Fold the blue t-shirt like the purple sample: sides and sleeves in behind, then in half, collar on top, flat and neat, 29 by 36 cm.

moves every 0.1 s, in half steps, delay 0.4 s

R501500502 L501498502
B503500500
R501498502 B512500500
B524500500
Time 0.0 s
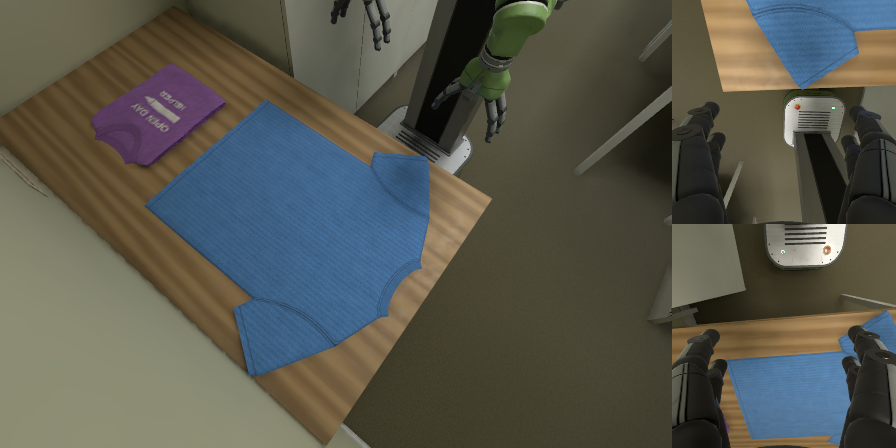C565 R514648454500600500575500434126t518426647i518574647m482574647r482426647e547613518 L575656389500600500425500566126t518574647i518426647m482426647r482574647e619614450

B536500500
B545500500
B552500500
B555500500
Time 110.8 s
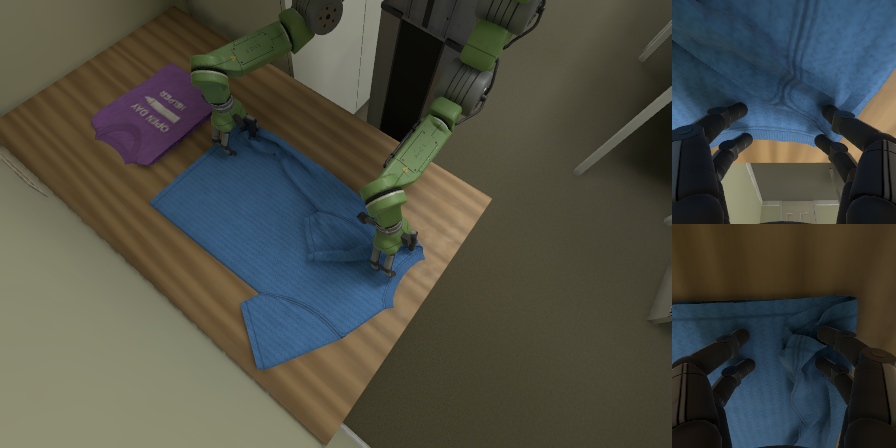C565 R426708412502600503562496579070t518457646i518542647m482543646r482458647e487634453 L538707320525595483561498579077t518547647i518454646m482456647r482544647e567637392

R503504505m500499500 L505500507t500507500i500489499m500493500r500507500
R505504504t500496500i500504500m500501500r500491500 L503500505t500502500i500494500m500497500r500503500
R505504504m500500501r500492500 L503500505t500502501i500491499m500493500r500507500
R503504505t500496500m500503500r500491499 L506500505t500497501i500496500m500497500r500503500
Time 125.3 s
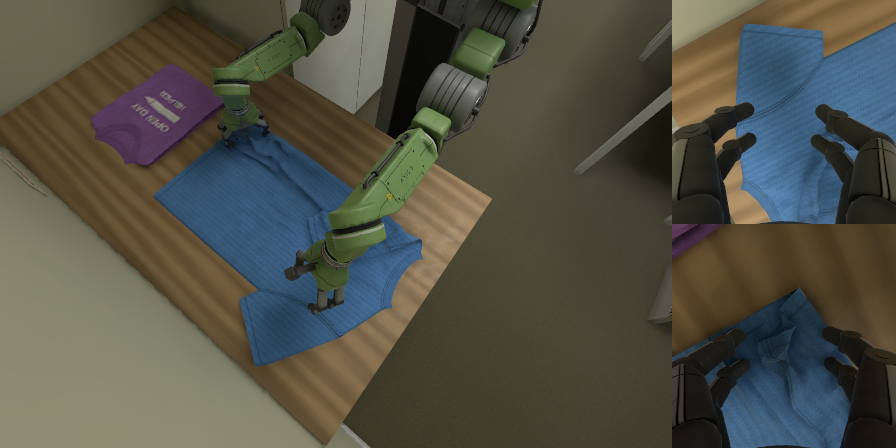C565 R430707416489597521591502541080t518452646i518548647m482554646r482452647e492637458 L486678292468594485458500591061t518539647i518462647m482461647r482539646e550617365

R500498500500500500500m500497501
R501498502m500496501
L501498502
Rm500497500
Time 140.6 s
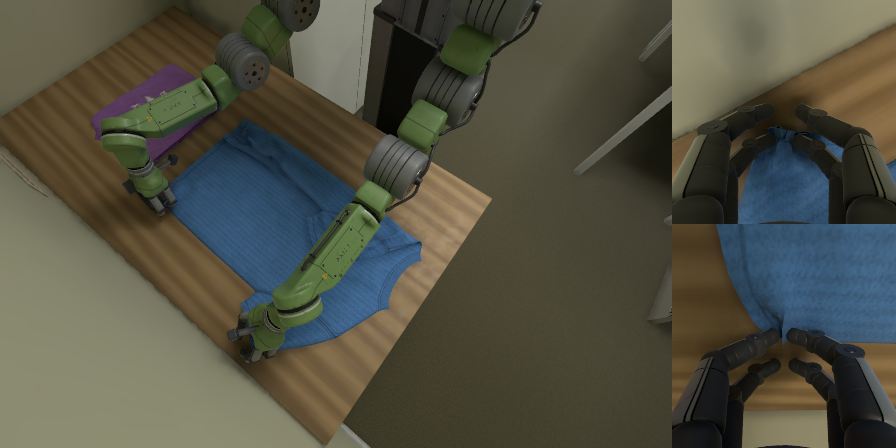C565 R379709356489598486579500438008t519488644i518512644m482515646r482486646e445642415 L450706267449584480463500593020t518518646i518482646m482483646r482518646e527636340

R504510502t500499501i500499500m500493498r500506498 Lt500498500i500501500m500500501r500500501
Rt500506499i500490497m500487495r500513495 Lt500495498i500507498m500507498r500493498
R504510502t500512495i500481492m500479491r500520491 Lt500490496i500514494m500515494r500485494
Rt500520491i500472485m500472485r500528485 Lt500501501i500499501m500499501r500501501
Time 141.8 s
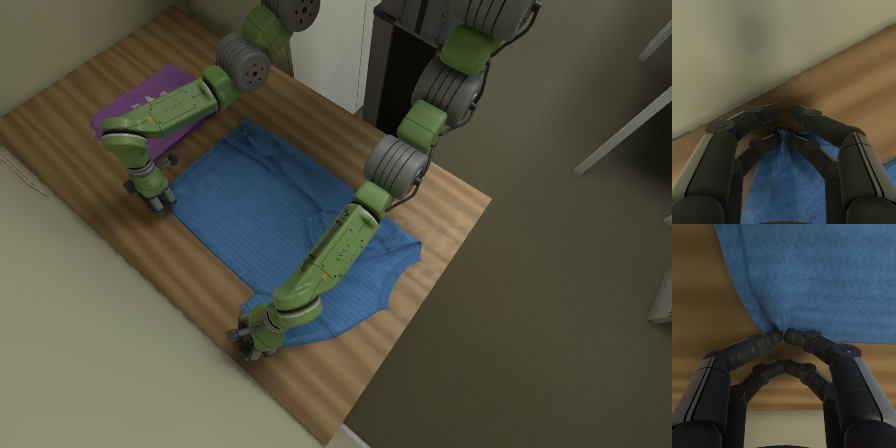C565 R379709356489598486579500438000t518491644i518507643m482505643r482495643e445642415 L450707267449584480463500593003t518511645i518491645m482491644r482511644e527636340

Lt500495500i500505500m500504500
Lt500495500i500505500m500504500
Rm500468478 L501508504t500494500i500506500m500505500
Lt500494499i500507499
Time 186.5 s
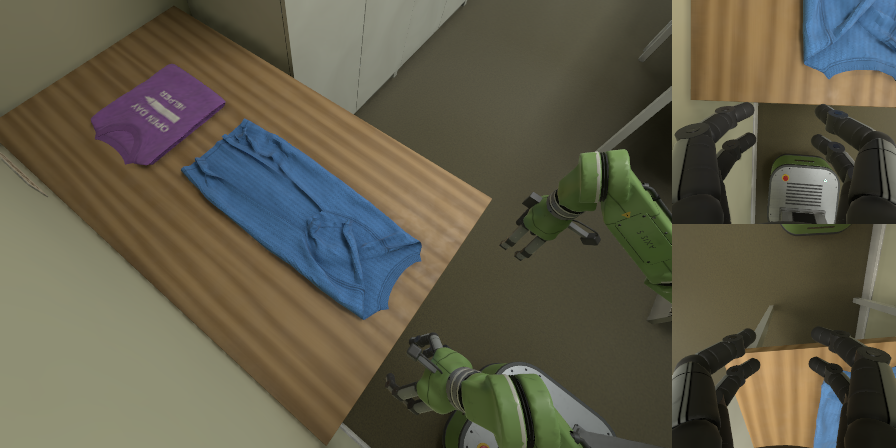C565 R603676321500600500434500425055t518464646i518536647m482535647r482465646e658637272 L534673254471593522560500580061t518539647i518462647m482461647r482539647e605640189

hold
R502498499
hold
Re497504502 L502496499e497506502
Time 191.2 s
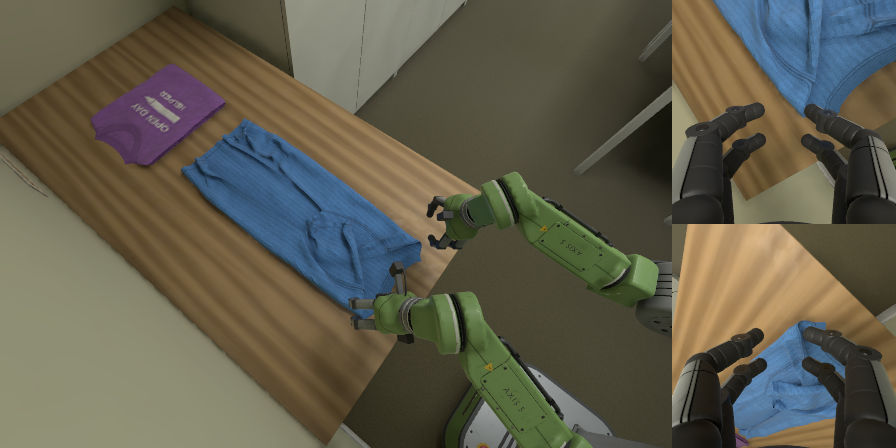C565 R558681330486596526505527404039t518472647i518528647m482527647r482472647e633633276 L516679282462589524592534519039t518528647i518472647m482472646r482528647e590639210

R473516507512466504500 L488518518491530511500
R477516506514468502500 L490518517491528511500
R479516505514470502500 L492518516493528510500
R483518504511470502500 L492518513493528510500
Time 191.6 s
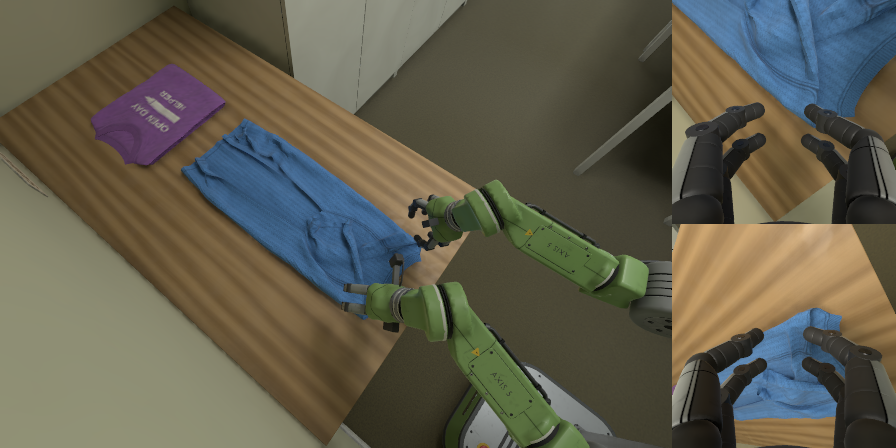C565 R548685332478592531529537412039t518472647i518528647m482528647r482472647e630632276 L512684289460588527590543494039t518528647i518472647m482472646r482528647e587639214

R486516505511470502500 L493520510491526511500
R488516504511470502500 L494520509493526510500
R491516504511472502500 L497518507493526510500
R495516503511474502500 L495516503493524510500
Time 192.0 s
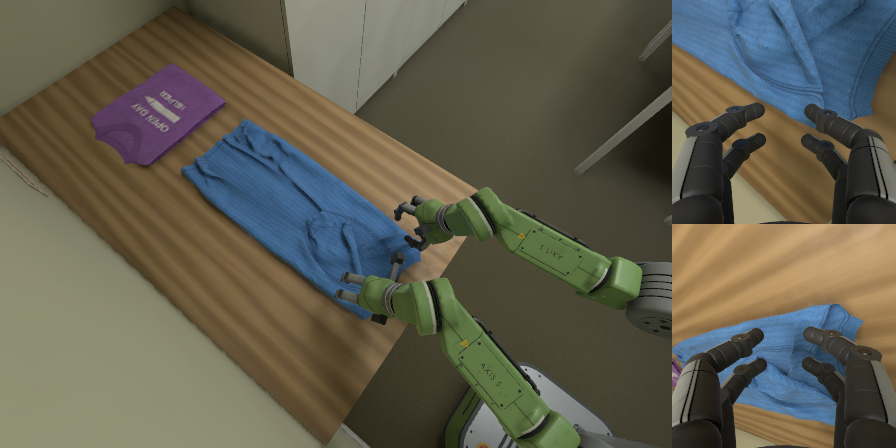C565 R543689334469589534548545425039t518472647i518528647m482528647r482472647e630634276 L510688293459587529583548472039t518528647i518472647m482472646r482528647e585638215

R497514502511478502500 L497516502494520509500
R500516503506486501500 L498518501496512505500
R498518501 L500518503
R498518501 L500520503
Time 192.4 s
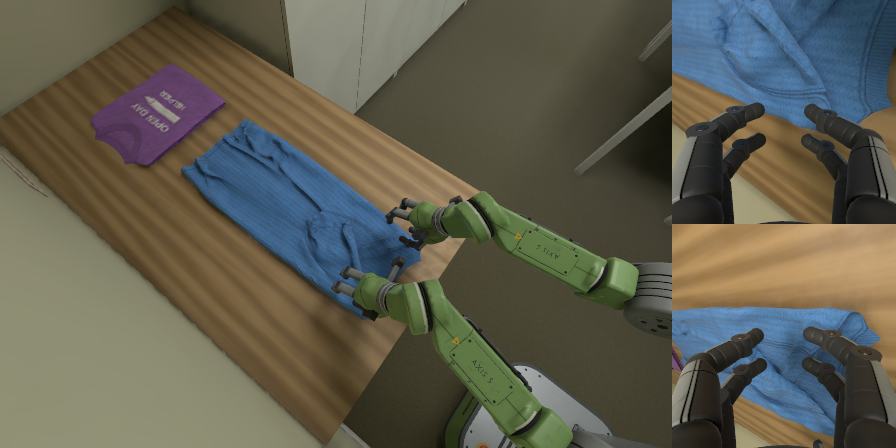C565 R540692335463587533561550438039t518472647i518528647m482528647r482472647e631635277 L508692294459586531574551456039t518528647i518472647m482472646r482528647e585639216

R498520501 L498520501
R500518500 L500520500
R502518499 L500516500
R502516499 L502516499
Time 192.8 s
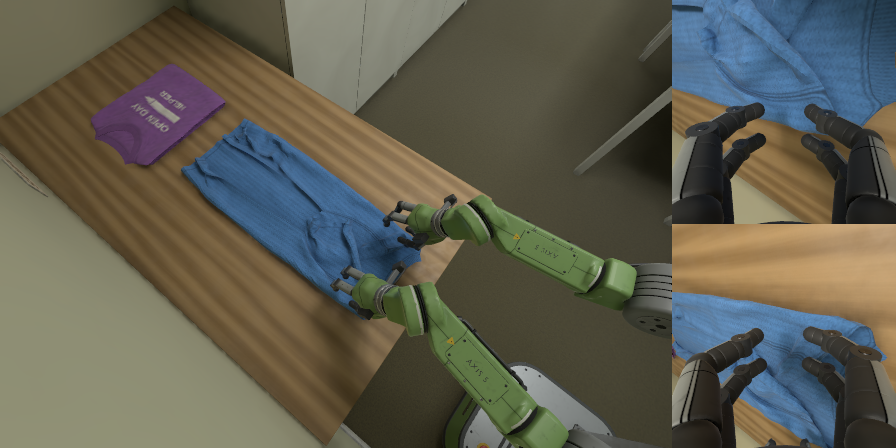C565 R539697335459585533567553447039t518472647i518528647m482528647r482472647e632637277 L507697296458585532567553448039t518528647i518472647m482472646r482528647e584639217

R502514499 L502514499
hold
hold
hold
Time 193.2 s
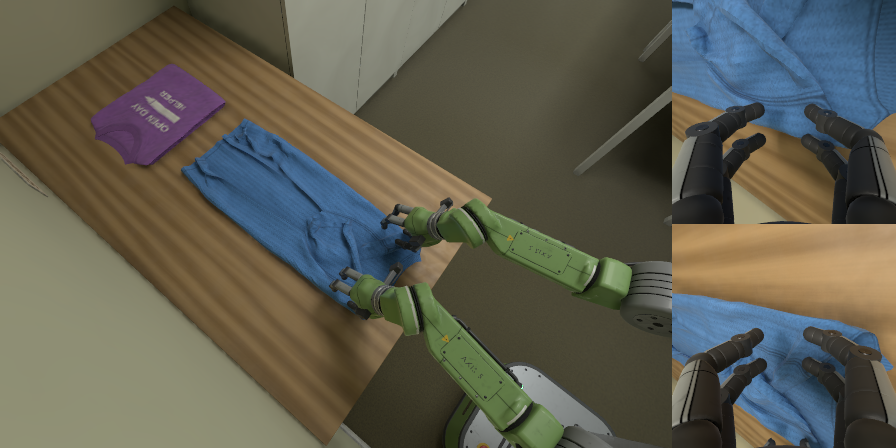C565 R538701336459585532567552447039t518472647i518528647m482528647r482472647e631636278 L507701296458585532567553448039t518528647i518472647m482472646r482528647e583639217

hold
hold
hold
hold
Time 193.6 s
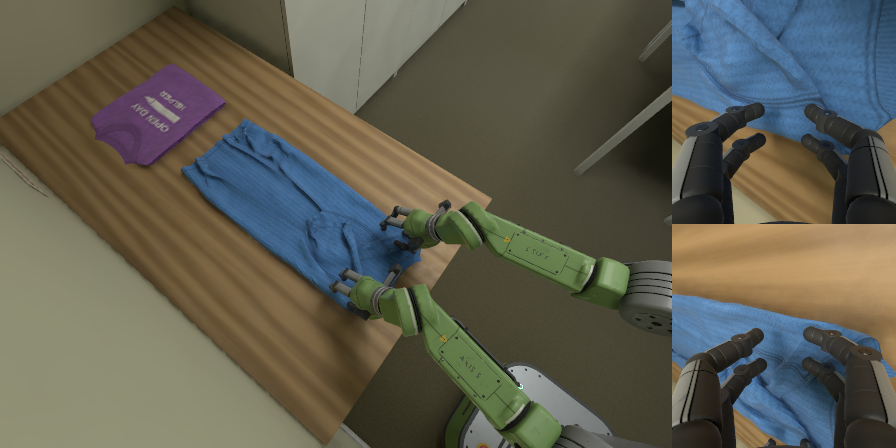C565 R538703336459585532567553447039t518472647i518528647m482528647r482472647e631636278 L507703296458585532567553448039t518528647i518472647m482472646r482528647e583639217

R500496500501500502500t500498500i500502500m500502500r500498500 L499496498501500502500t500502500i500498500m500498500r500502500
R498492504 L497492502t500503500i500497500m500497500r500503500
R496488505501500502500t500493500i500508500m500508500r500492500 L495488503501500502500t500508500i500492500m500492500r500508500
R495488503501500502500t500498500i500502500m500502500r500498500 L495488503501500502500t500502500i500498500m500498500r500502500
R495490503502500503500t500494500i500506500m500506500r500494500 L495490503502500503500t500506500i500494500m500494500r500506500
R495490503t500498500i500502500m500502500r500498500 L493490505t500502500i500497500m500497500r500503500
R496490505502500503500t500493500i500507500m500508500r500492500 L493490505502500503500t500508500i500492500m500492500r500508500
R496490505t500499500i500502500m500502500r500498500 L495490503t500502500i500498500m500498500r500502500
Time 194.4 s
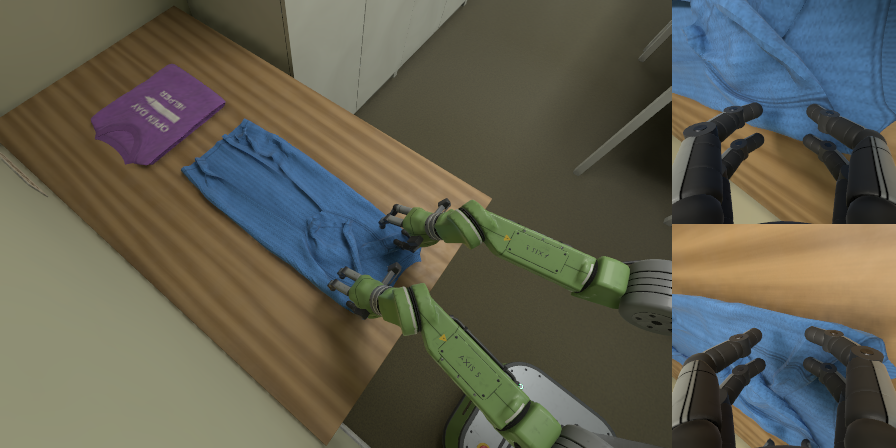C565 R537702337458584533566554447045t518469647i518530647m482530647r482470647e630636278 L506701297458584533566554448046t518531647i518469647m482469646r482531647e583639218

R495492503504500502500t500494500i500507500m500507500r500493500 L497494502502500503500t500506500i500493500m500493500r500507500
R495492503504500502500t500498500i500503500m500502500r500498500 L497494502t500502500i500497500m500497500r500503500
R498498501502500503500t500493500i500508500m500508500r500493500 L498498501502500503500t500507500i500492500m500492500r500508500
R500498500t500489500i500511500m500511500r500489500 L497498502t500511500i500489500m500489500r500511500
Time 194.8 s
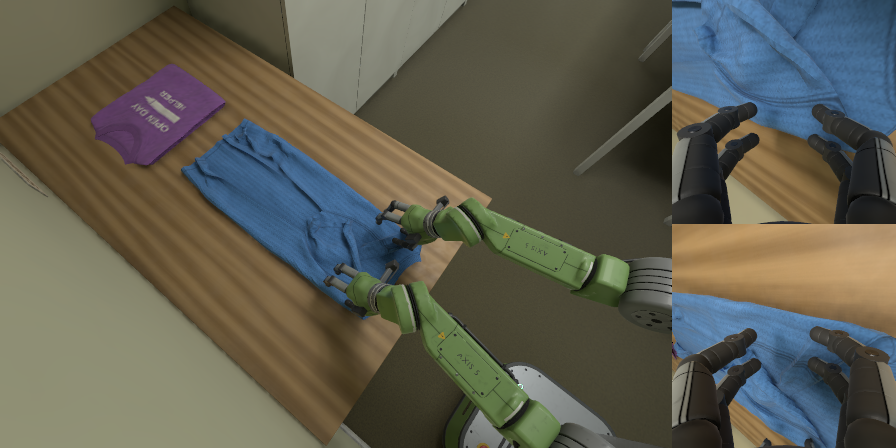C565 R535700338456583534565555448055t518464647i518535647m482535647r482465647e629635279 L504700298456583534565556449057t518537647i518464647m482464646r482536647e582638218

R500500500t500484500i500516500m500516500r500484500 Lt500516500i500484500m500484500r500516500
R500500500501500502500t500486500i500514500m500514500r500486500 L500498500503500500500
L500500500
R502498499 L500500500
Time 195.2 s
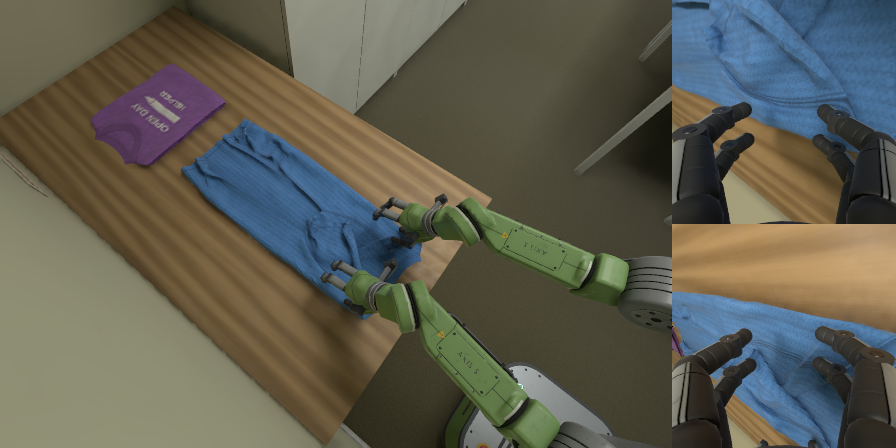C565 R534699339455582536564558449068t518458647i518542647m482542647r482458647e629634279 L502699299454582535564558450071t518544647i518457647m482457647r482543647e582638219

Lr500503500
Lm500499500r500502499
Ri500501499 Lr500502499
Lr500502499
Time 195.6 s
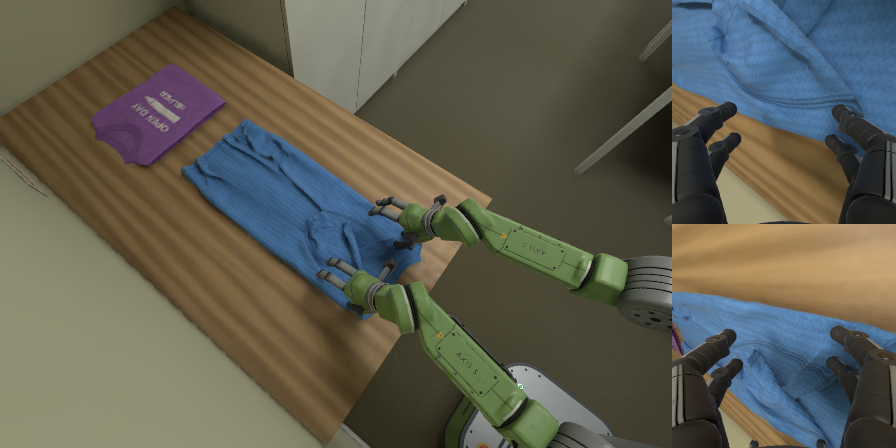C565 R533700339454581536564558450099t518442647i518557647m482557647r482443647e629634279 L502699299454581536564559450098t518557647i518443647m482443647r482556647e581637219

Lr500503500
Ri500502500 Lr500503500
hold
R504498499
hold
Lt500501499
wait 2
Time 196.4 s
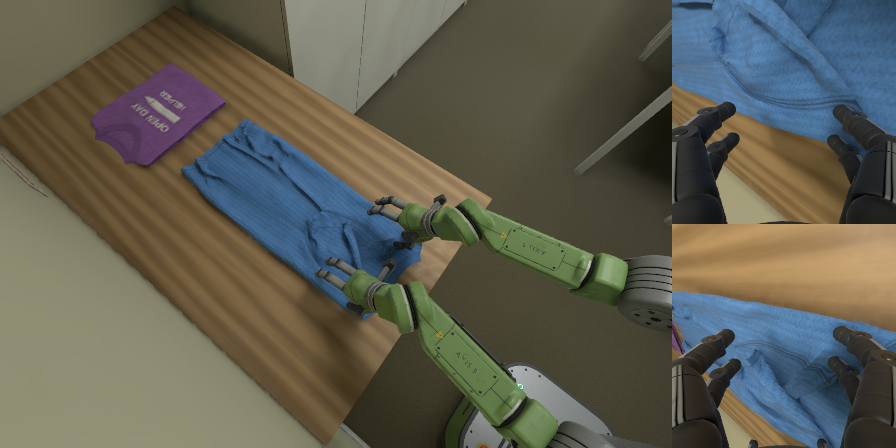C565 R533700339454581536564558450101t518442647i518558647m482557647r482443647e629634279 L502700299454581536564558450099t518558647i518443647m482442647r482558647e581637219

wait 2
R502500499m500501499
Lt500500501
R502500499i500500499
Ri500499500
Rm500501500
R502500499 L503498498
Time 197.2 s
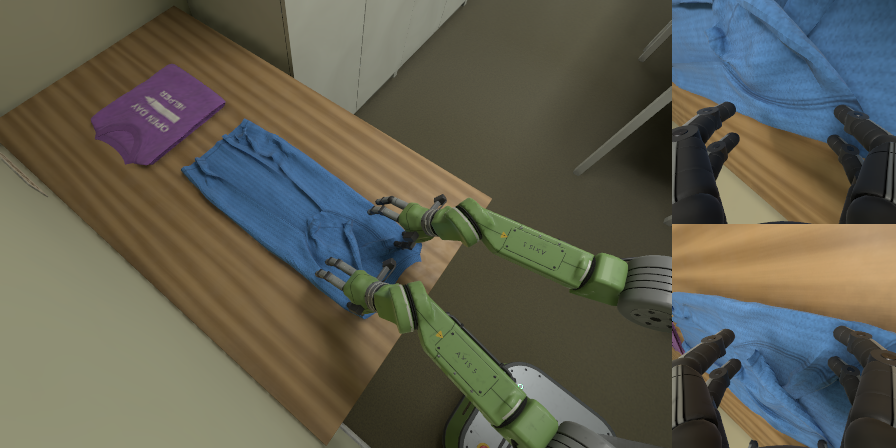C565 R533700340454581536564558450101t518442647i518559647m482557647r482443647e628634279 L502700299454581536564558450099t518558646i518443647m482442647r482558647e581637219

hold
Ri500501500
R503500498
hold
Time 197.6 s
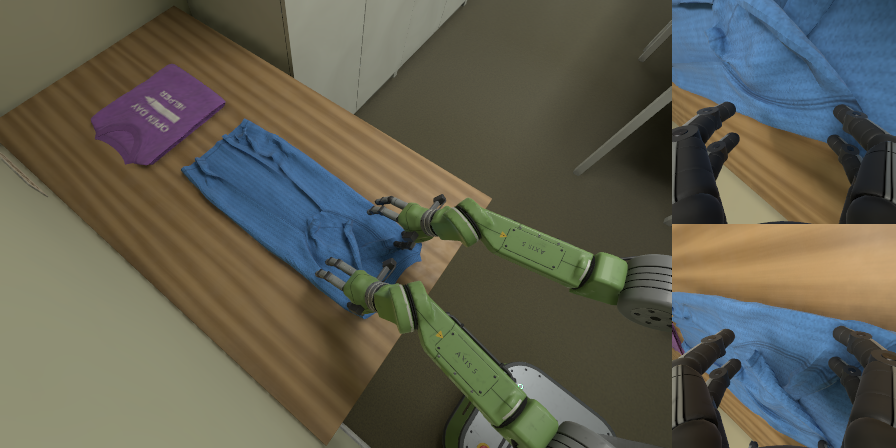C565 R533700340454581536564558449100t518442647i518558646m482558646r482443647e628634279 L502700299454581536564558450099t518558647i518443647m482442647r482558647e581637219

Lr500502499
R505500497 L503498498
R508500494 L508498494
R511502492 L511500492
R513504491m500502500 L512502489t500501499r500502500
R515504490i500502500 L514502488
R516506488i500503500 L515504487
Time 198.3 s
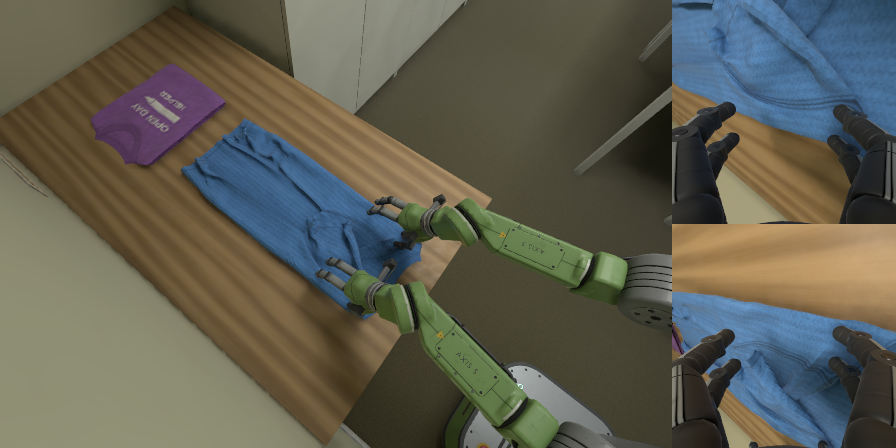C565 R533700340454581536564558450100t518442647i518558646m482558646r482443647e629634279 L502699299454581536564558450099t518558647i518443647m482442647r482558646e582638218

R517508486i500504500m500504500 L515504487
R517510486m500505500 L515506487
R518512485i500506500 L515508487r500504500
R520514486500500500500i500507499m500508499 L517508486
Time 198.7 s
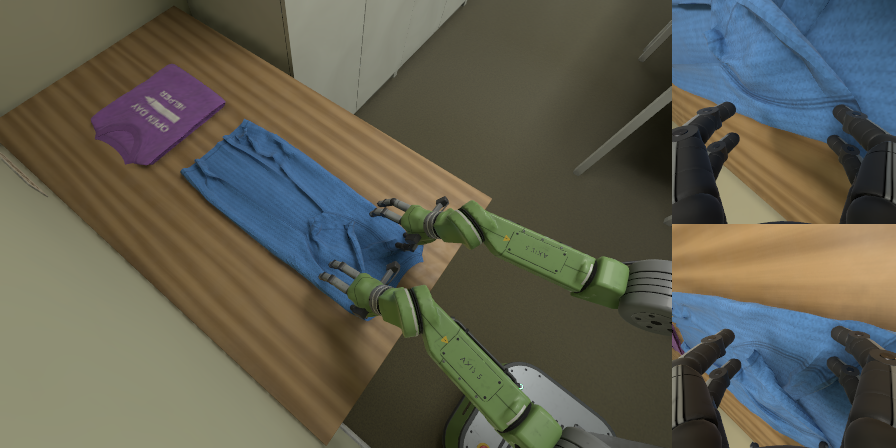C565 R535700338454581536564558450098t518442647i518556647m482556647r482443647e631638277 L505700297454581536564559450099t518558646i518443647m482442647r482557646e584641216

R520514486i500508499 L517510486r500506499
R520516486i500510499m500510499 L518512487t500503500r500507499
R520518486i500511498m500511498 L516512488t500504500r500508499
R518520487i500512498m500512498 L515514487r500509499
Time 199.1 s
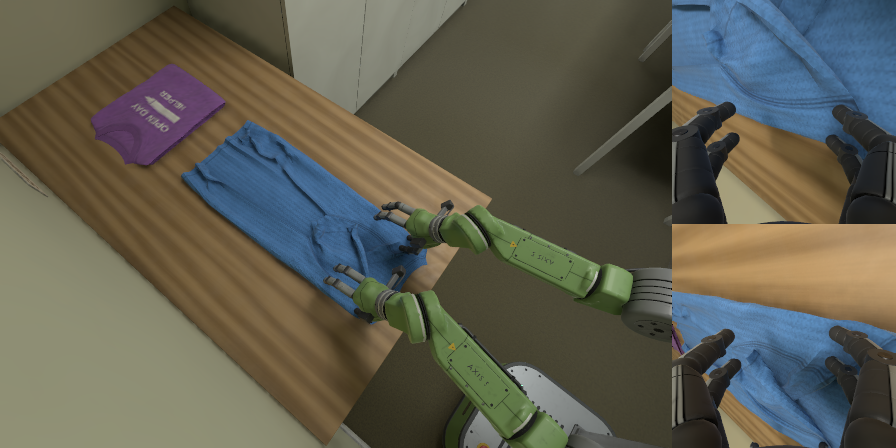C565 R538701336454581536563559450096t518442647i518554647m482553647r482443647e635641275 L507700295454581536564559450097t518556646i518443647m482442647r482555647e587644213

R516520488i500513498m500513498 L514514488t499506500r500510499
R516520488i500514498m500514498 L512516489r500511499
R513520491i500515497m500515497 L509516491t500507500r500512498
R510522493i500516497m500516497 Lt500508500r500513498
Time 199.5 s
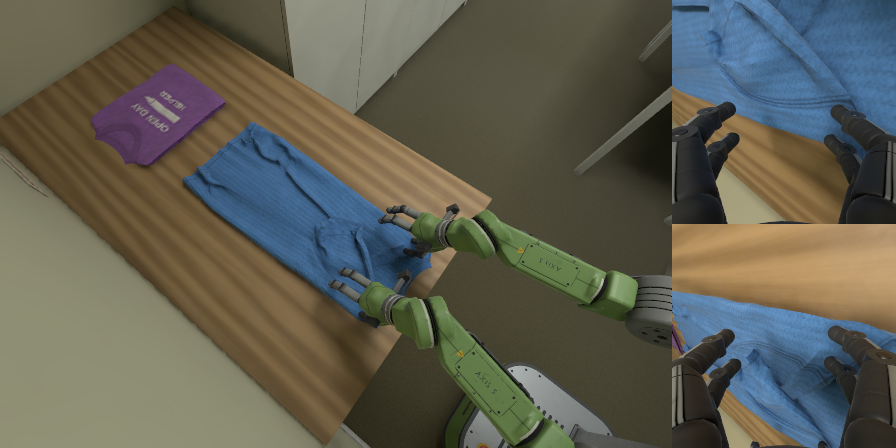C565 R541701334453581536563559450095t518442647i518553647m482553647r482443647e638644273 L510700293454581537564559451096t518555646i518443647m482442647r482554647e589646211

Ri500517497m500517497 L504516495t500509499
Ri500517497m500517497 Lt500510499r500514498
Ri500517496m500518496 L504516495498500501500t500510498r500514497
Ri500518496m500518496 Lr500514497
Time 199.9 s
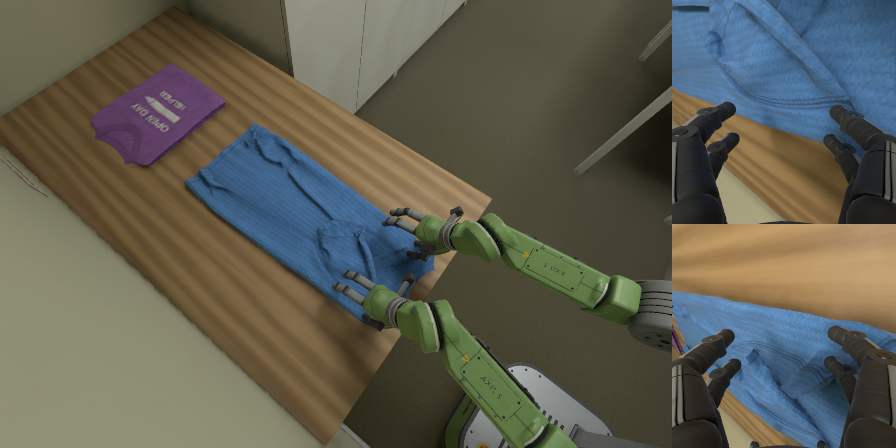C565 R542701332453581536563559450096t518442647i518553647m482553647r482443647e639646272 L512700292454581537564559451096t518555647i518443647m482442647r482554647e590647210

Rm500518496 Lt501510498r500514497
Ri500517496m500518496
R509524496 Lr500513497
R511524495 L505518494
R513522491 L509516491
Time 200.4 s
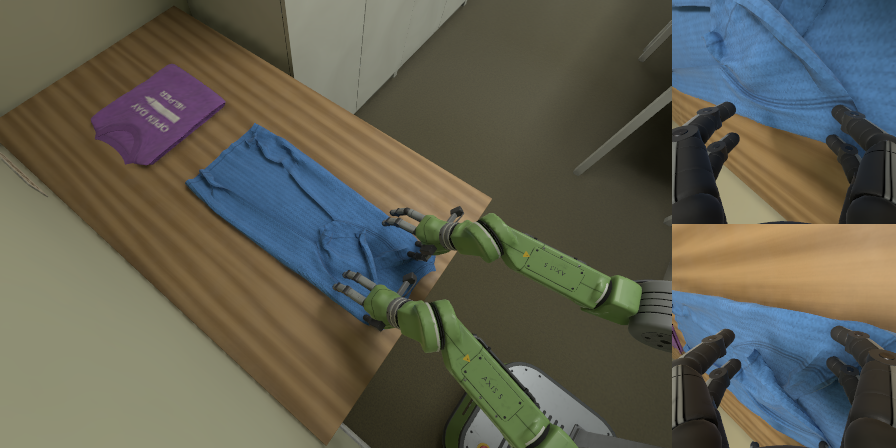C565 R542700332453581536563559450099t518442647i518557646m482557647r482443647e639645272 L512700292454581536564559450099t518558647i518443647m482442647r482558647e591647210

R516522488 L511516487t500508498
R518520487i500515497 L512514486
R520520486 L514514485
R521520485 L517514486r500511498
R523522484 L518514485t500505499r500510498
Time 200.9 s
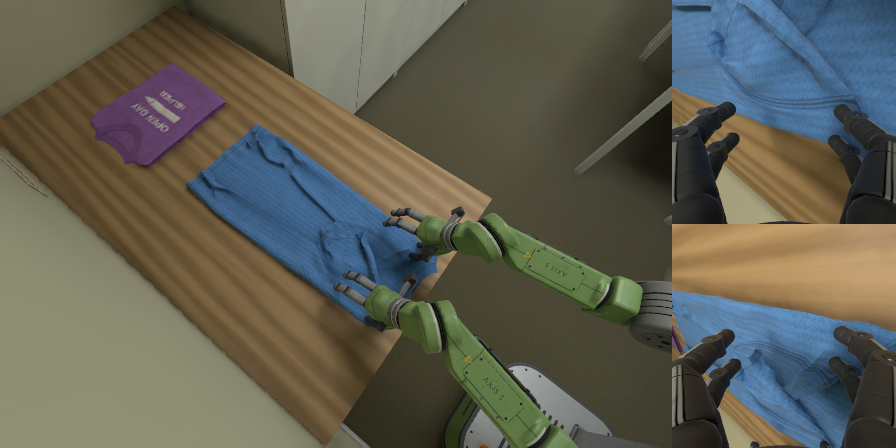C565 R543700332454581536563559450101t518442647i518559646m482558646r482443647e639646272 L513700291454581536564559450100t519559647i518443647m482442647r482559646e591647210

R525522483i500512498m500513497 L519514482t500505500
R526522482i500511498 L519516482t500504500r500509499
R525522480m500512497 L522514482
R525522480i500511498 L522514482t500504500r500508499
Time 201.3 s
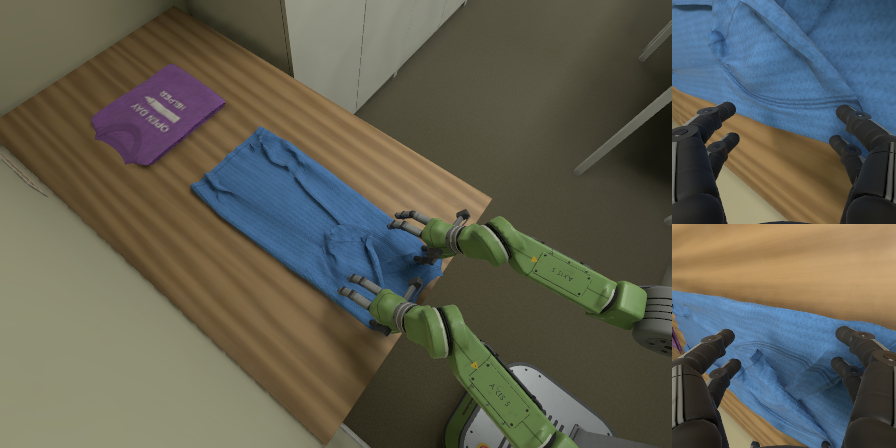C565 R546700329454581536563559450103t518442647i518561646m482561646r482443647e643649270 L516700289454581536564559450102t519561646i518443647m482442647r482560646e594650207

R525522480m500511498 L522514482
R525522480i500511498 L522514482t499504499
R525520480i500511498m500511498 L522514482t499504499
R526520482m500511498 L519514482
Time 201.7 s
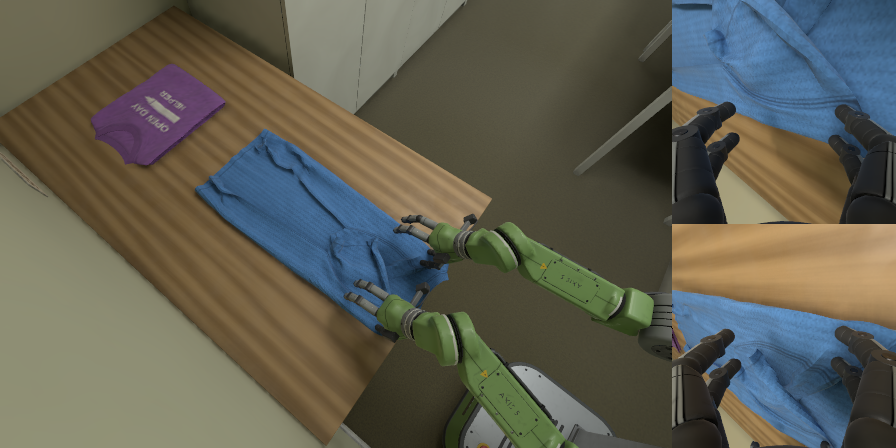C565 R550700326454581536563559450102t518442647i518560646m482560646r482443647e647651267 L519700286454581536564559450101t519559647i518443647m482442647r482559647e597652203

R525520483 L517514483t500504499r500509498
R521520485 L517514486
R517520486i500511498 L515514487
R513520491i500511498m500511498 Lt501504500
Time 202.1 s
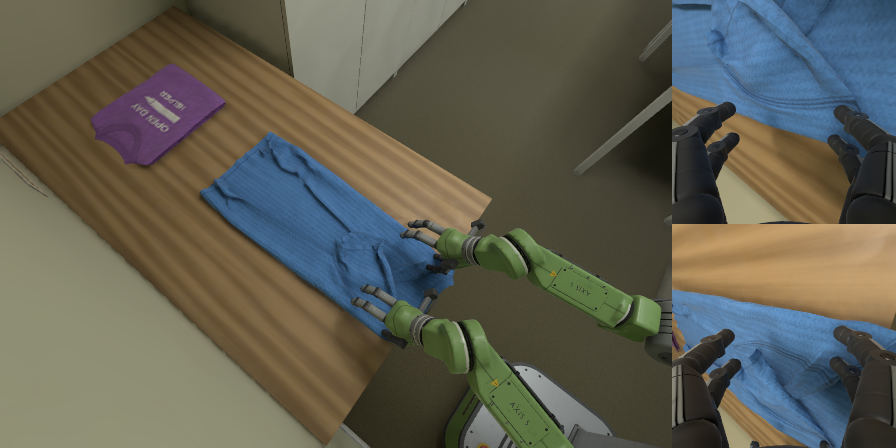C565 R554700324454581536563559450101t518442647i518559647m482559646r482443647e650653265 L523700283454581536564559450100t518559647i518443647m482442647r482558647e599654201

R510520493i500511498
Ri500511497
hold
Ri500512497
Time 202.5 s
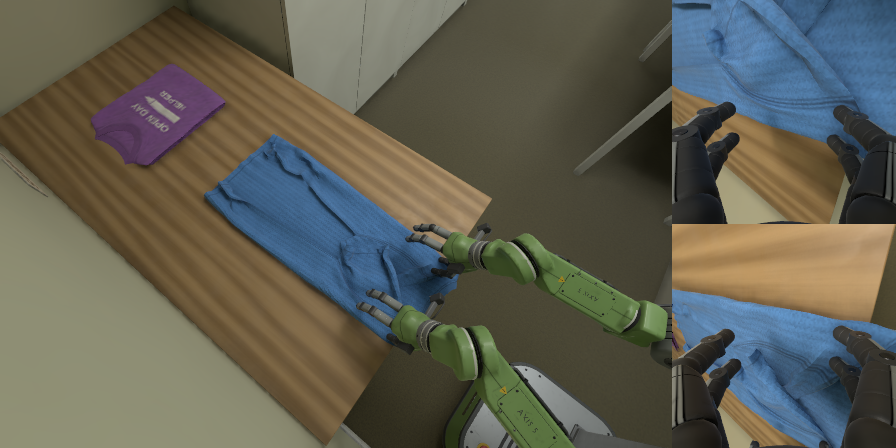C565 R557700321454581536563559450100t518442647i518558647m482558647r482443647e654655263 L526700281454581536564559450099t518558646i518443647m482442647r482557647e602655198

hold
hold
Rm500512497
Lr500511497
hold
hold
Lr500510498
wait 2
R505512497 L503506498t500505499
R505504497501500502500 L503498498501500502500r500509499
R505496497 L502490496
R505490497i500509498 L502484496502500503500t500502499r500506499
R505482497504500502500i500506499m500506499 L500478497r500504499
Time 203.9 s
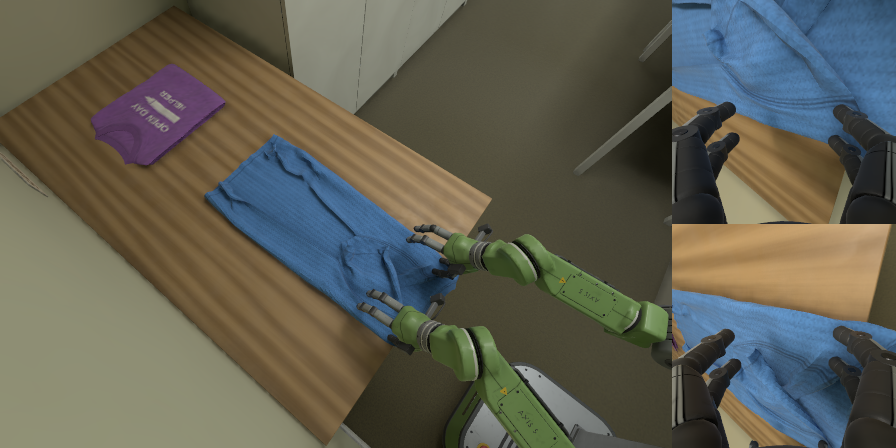C565 R557700321454581536563559450100t518442647i518558646m482558646r482443647e654655263 L526700281454581536564559450099t519558647i518443647m482442647r482559646e602655198

R503478498i500502500m500502500 L502476499502500503500t500497501r500499500
R502476499502500503500i500496501m500496501 L502476499502500503500t500496501i500502500m500502500r500496501
R502478499502500503500i500491502m500491502 L502478499504500502500t500491502i500509501m500510501r500487503
R505478497506500508500m500491502 L505480497507500507500t500498500i500499500m500499500r500495501
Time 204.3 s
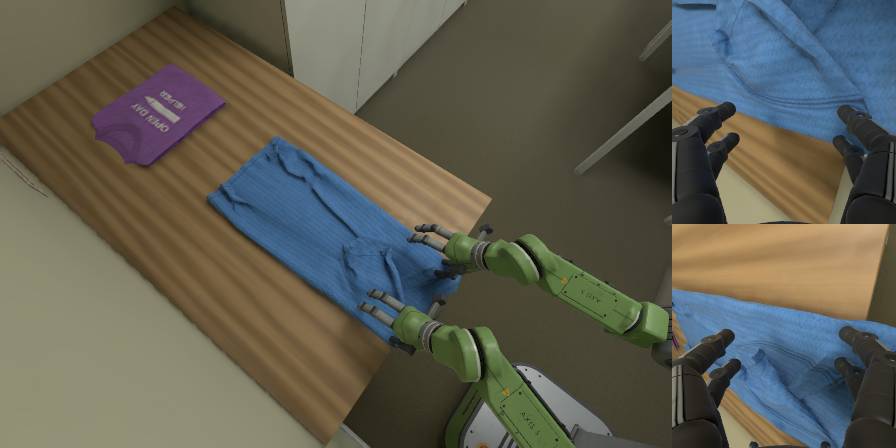C565 R557699321454581536563559450109t518442647i518566645m482567645r482443647e655656262 L526698281453580537563560450103t519562646i518443647m482442647r482566645e603655197

R510480493511500512500i500494501 L510482493509500513500t500498500i500504500m500504500r500494501
R520484486513500515500 L518484487512500516500t500503499i500495499m500495499r500500499
R525484480514500517500 L526484482514500517500t500502500
R532486472513500518500 L533486474514500517500m500496500
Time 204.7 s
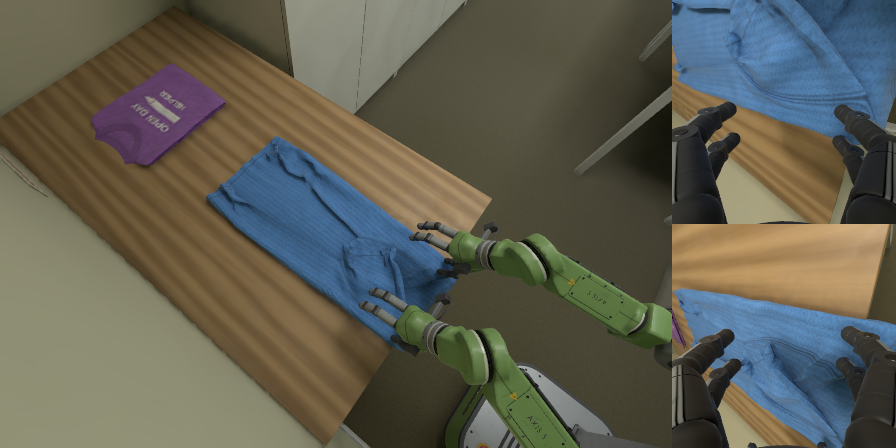C565 R557695321452579538562561451107t518442647i518564646m482564645r482443647e656656262 L526693281452579538562561451096t519558647i518445647m482445647r482562646e603655196

R537486469514500520500 L538486471515500518500i500498500r500501500
R541488468515500518500 L540488470515500518500
R543490467515500518500 L541492468514500520500
R540492467514500517500 L540492470514500520500
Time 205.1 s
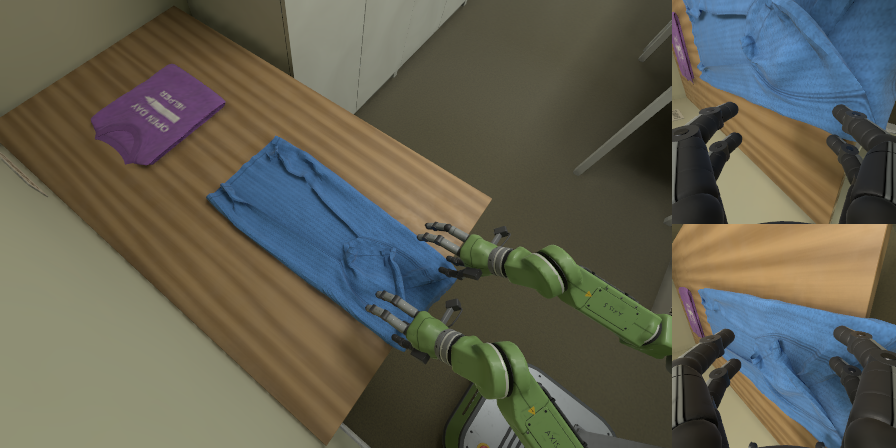C565 R560691319445571544556571456101t518442647i518559647m482559647r482443647e664660257 L529690278444570544555571456097t519558646i518444647m482444647r482557647e610659190

R538494471514500517500 L538496471515500518500
R533496474515500518500 L532496472514500517500
R530498476515500518500 L530498476514500517500
R527498479513500518500 L525498480514500517500
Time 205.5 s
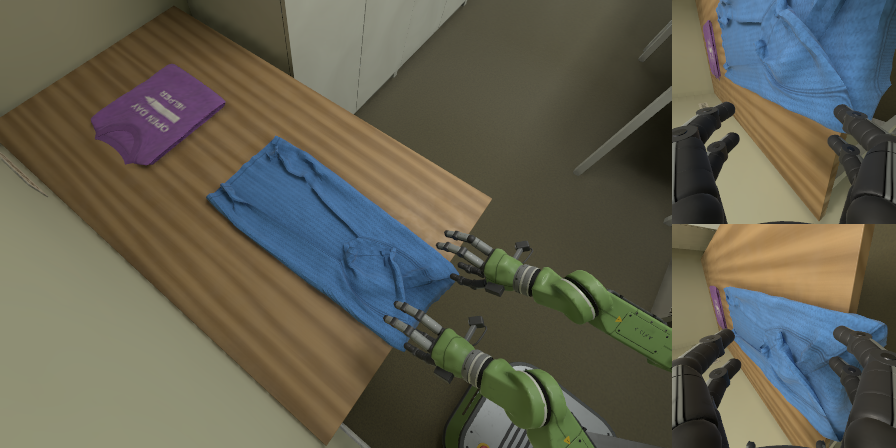C565 R568688312436558551545582464101t518442647i518558647m482559647r482443647e678664250 L537687272436558551545582464100t519558647i518442646m482442647r482558646e619663177

R525500480513500518500 L523500481513500518500
R523500481514500517500 L523500481513500518500
R521500485513500515500 L522500482514500517500
R520498486513500515500 L520498483513500515500
